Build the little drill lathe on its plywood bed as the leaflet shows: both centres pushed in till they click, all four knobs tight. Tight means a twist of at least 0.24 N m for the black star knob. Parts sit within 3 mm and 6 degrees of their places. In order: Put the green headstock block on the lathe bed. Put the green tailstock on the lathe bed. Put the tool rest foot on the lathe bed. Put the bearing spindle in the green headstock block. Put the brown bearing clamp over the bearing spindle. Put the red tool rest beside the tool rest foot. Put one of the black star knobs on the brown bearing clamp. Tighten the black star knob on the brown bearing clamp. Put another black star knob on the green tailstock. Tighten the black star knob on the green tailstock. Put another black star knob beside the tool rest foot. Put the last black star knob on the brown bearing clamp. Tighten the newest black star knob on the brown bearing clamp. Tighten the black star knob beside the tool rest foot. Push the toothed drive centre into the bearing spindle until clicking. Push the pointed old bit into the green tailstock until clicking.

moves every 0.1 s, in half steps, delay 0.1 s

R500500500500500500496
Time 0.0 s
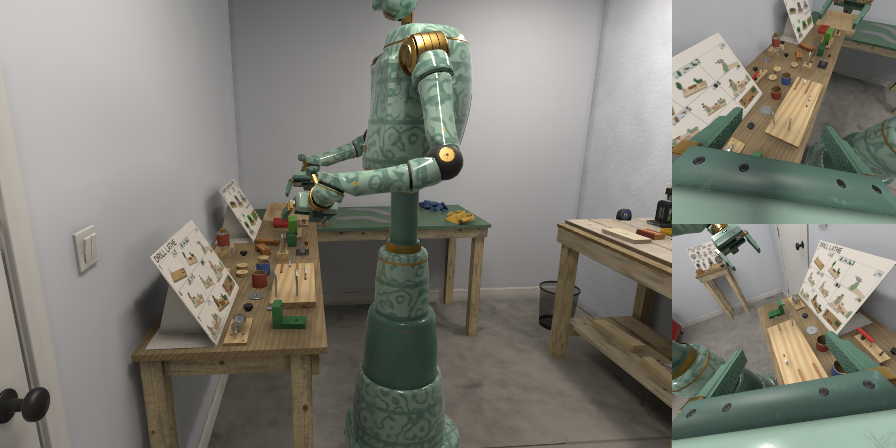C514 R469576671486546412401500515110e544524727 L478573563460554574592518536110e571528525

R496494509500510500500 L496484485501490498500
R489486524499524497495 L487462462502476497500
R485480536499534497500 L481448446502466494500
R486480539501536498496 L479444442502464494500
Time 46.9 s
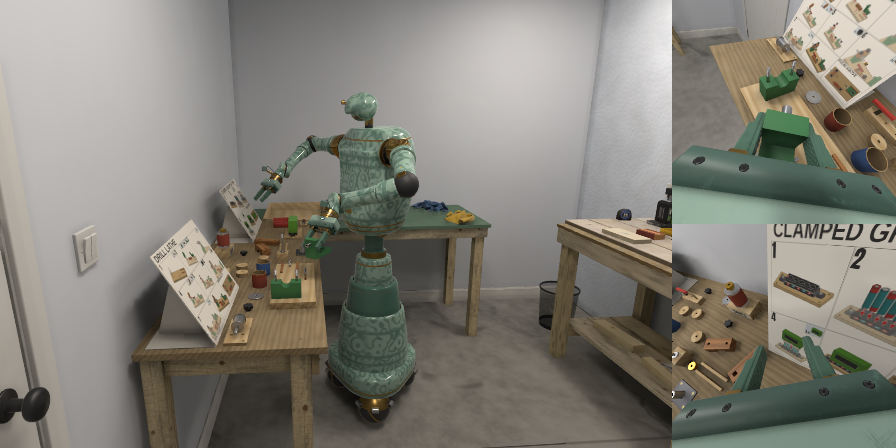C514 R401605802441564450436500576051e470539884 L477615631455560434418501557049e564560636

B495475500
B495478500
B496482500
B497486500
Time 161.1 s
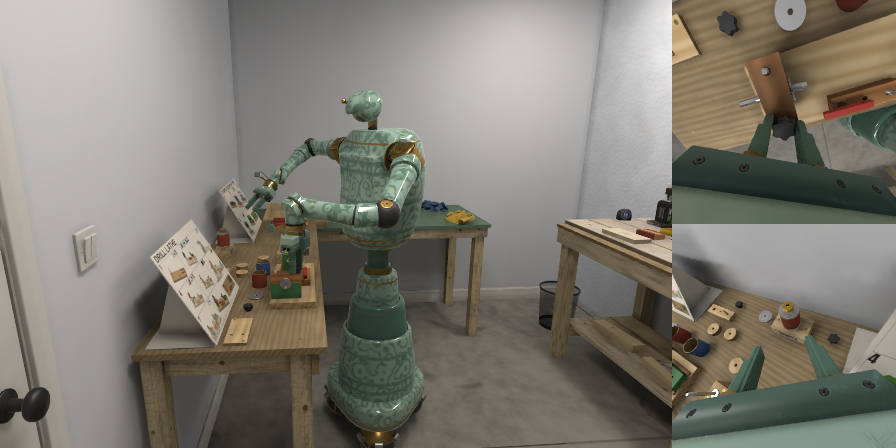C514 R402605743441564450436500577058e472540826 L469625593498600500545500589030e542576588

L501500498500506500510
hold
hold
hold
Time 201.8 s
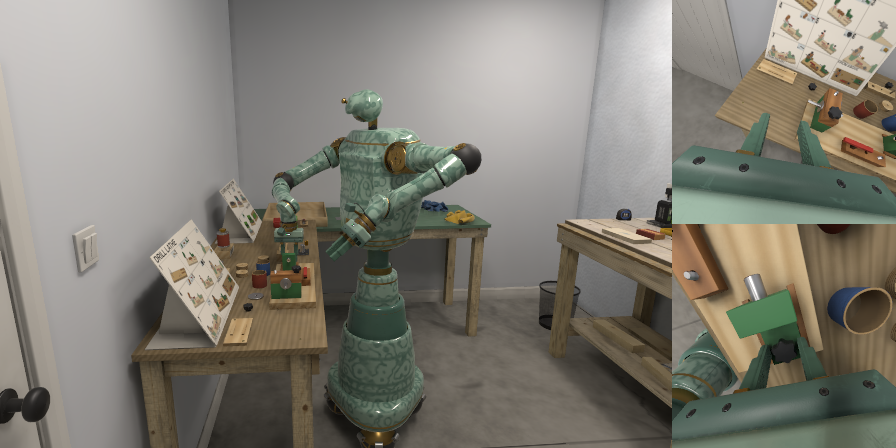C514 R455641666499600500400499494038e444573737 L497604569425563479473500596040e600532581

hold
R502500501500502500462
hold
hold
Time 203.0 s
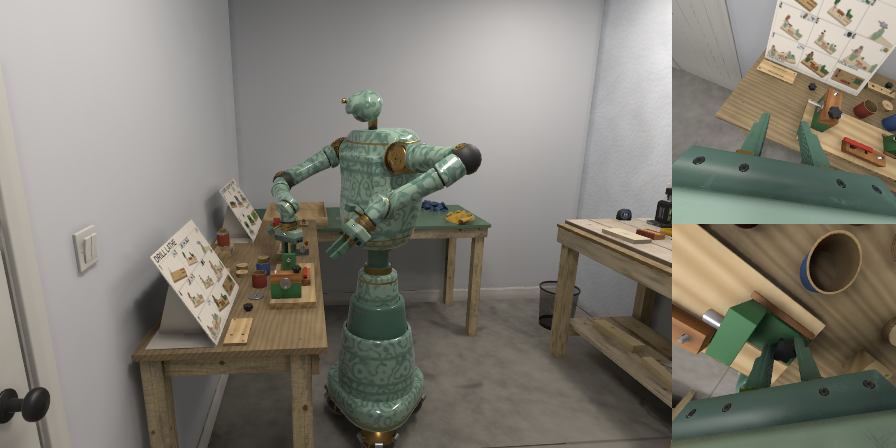C514 R455642666499600500434500575030e443572737 L497604569425563479473500596040e600532581

R500500500498608499500
R500500500498608499500
R500500500498610499500
R500500500499610502500
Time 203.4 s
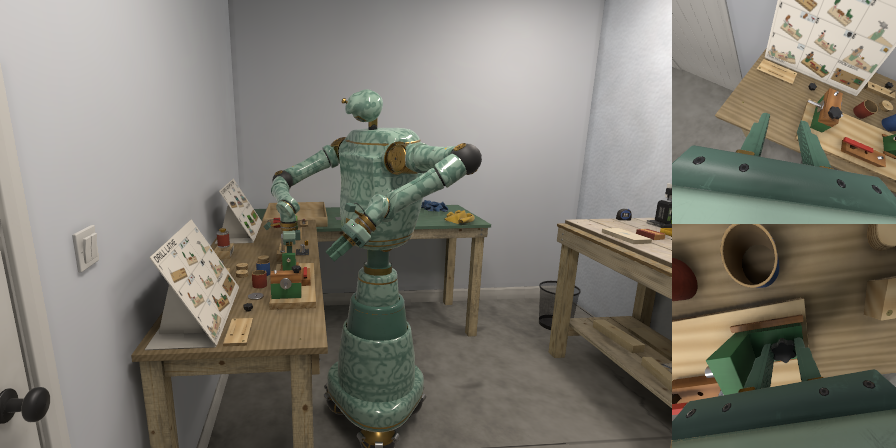C514 R456642666499600500508500600030e443571736 L497604569425563479473500596040e600532581

R499500502499608502500
R499500502497608501500
R499500502497608501500
R501500503499608502500
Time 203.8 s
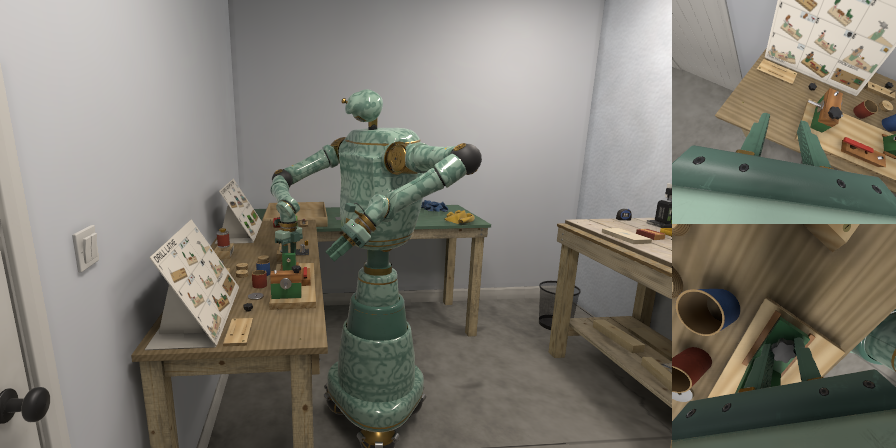C514 R456642666500600500578501563030e442569736 L497604569425563479473500596040e600532581

R501500503499608502500
R501500503500608500500
R501500503500608500500
R501500503500608500500
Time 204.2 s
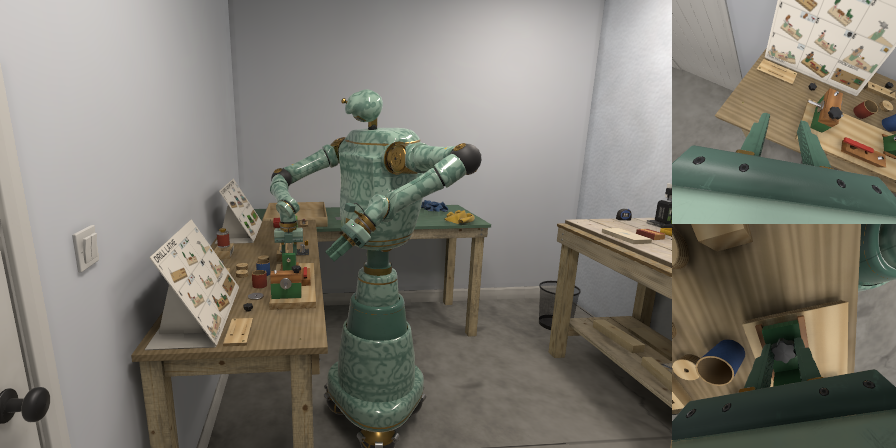C514 R455642666500600499599500488030e442568736 L497604569425563479473500596040e600532581

R501500503500608500500
R501500503500608500500
R501500503500608500500
R501500503500608500500
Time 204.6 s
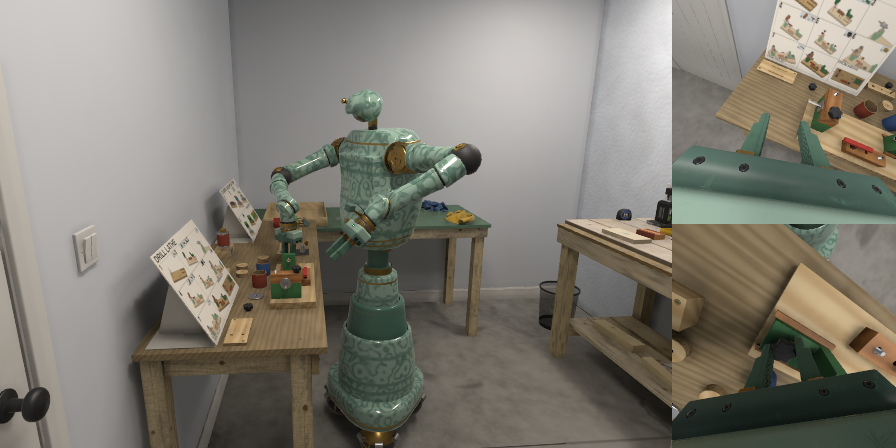C514 R455642666500600499560500420030e441567735 L497604569425563479473500596040e600532581

R501500503500608500500
R502500501500608500500
R502500501500610500500
R502500501500586500500
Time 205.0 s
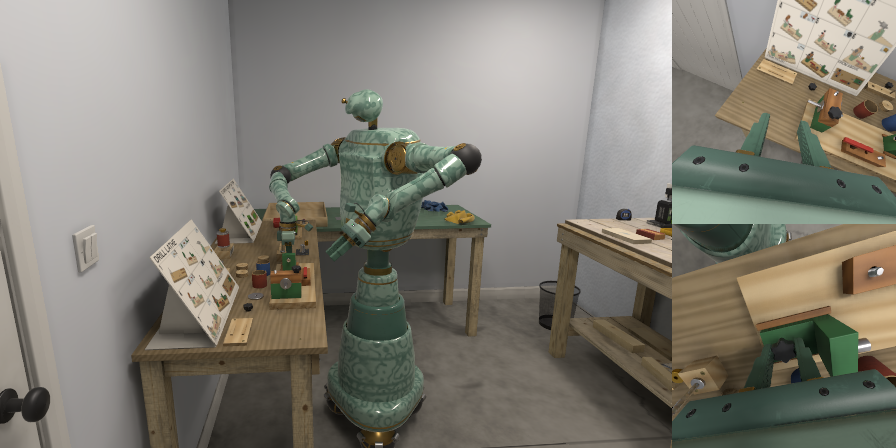C514 R455642666499600499485499401030e441565735 L497604569425563479473500596040e600532581

R502500501500544500500
hold
hold
R501500503500502500510
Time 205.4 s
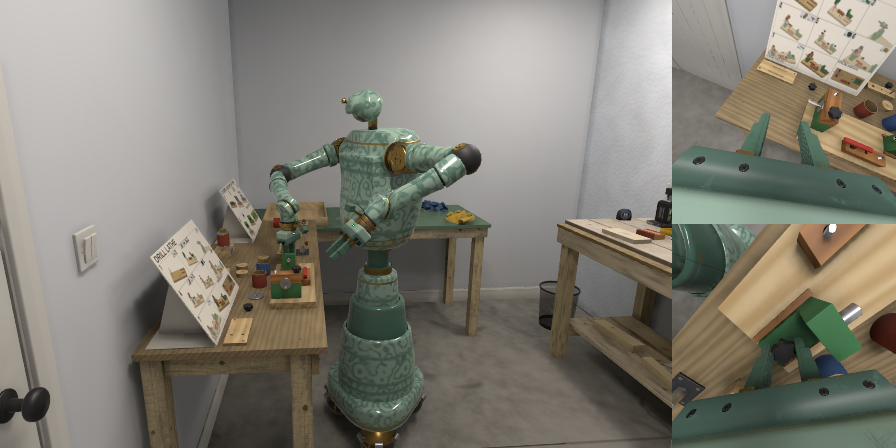C514 R455642666499600499458499409030e441564734 L497604569425563479473500596040e600532581

R501500503500502500508
R500498500500496500500
R500498500500462500500
R500500500500426500500
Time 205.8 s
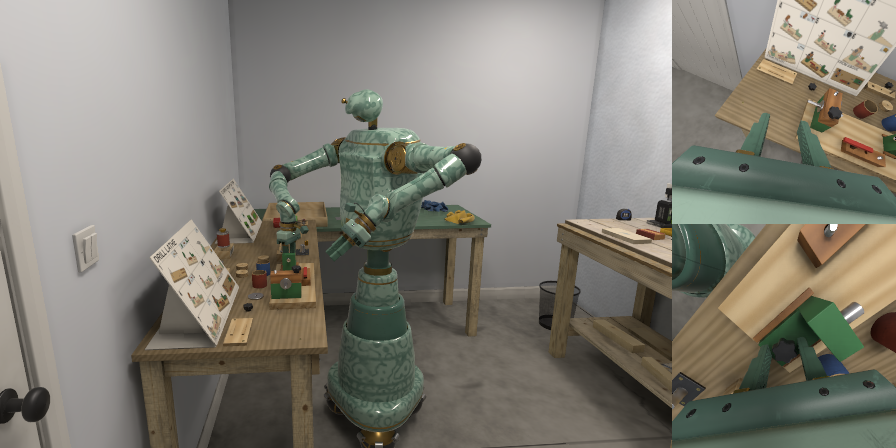C514 R455642666499600499462499408038e441565735 L497604569425563479473500596040e600532581

R500500500500410500500
R500498500500408500500
R500498500500406500500
R502500501500412500500
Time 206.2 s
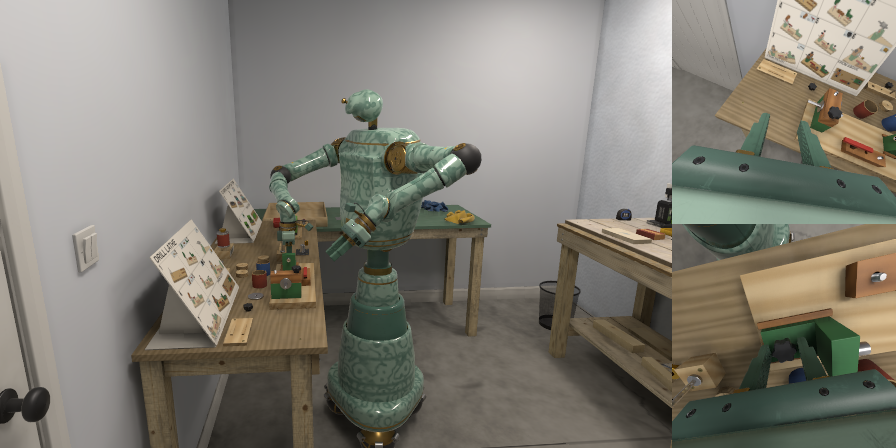C514 R455642666499600499526500404038e441566735 L497604569425563479473500596040e600532581

R502500501500446500500
R500500500500480500500
hold
R500498500500500500462
